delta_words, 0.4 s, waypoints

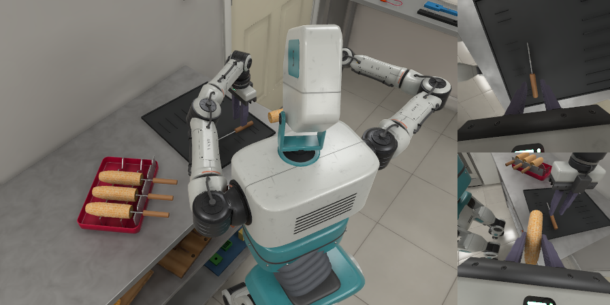R 210 1009 1128, -66 71 -24, -34 1 94, 39. L 26 1069 1156, 0 100 0, -58 0 82, 36. Base. Camera 1134, -1 73 68, 100 2 0

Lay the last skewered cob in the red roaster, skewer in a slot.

R right 0 tipaway 0 close 4 L right 1 down 40 B500500500
